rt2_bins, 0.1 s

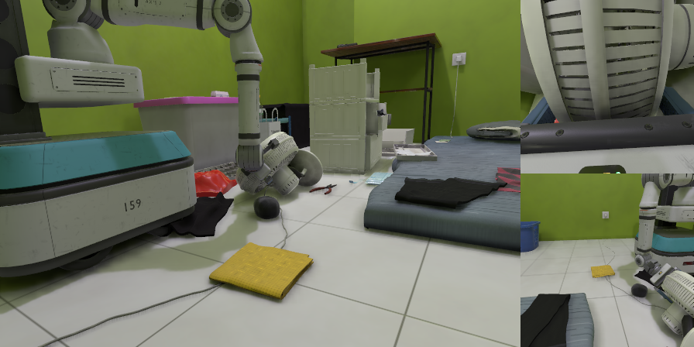R 489 -241 112, 81 46 -35, 12 -72 -68, 110. Camera -417 -866 309, 81 55 -19, 55 -83 -5

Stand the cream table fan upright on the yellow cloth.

0 128 128 128 128 128 128 19
